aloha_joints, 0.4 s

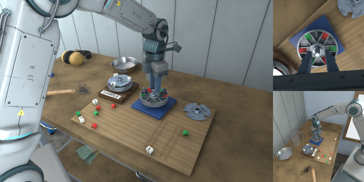R joints -17 28 -7 95 4 57 23, 574 105 963, 0 0 -100, -26 -97 0, 29. Torso joints 474. Camera 157 -335 1371, 49 66 -57, 78 -63 -6
[-0.291, 0.485, -0.121, 1.658, 0.066, 1.003, 0.406, 0.27, 0.474]

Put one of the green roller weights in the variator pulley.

[-0.230, 0.424, -0.177, 1.723, 0.085, 1.000, 0.457, 0.24, 0.474]
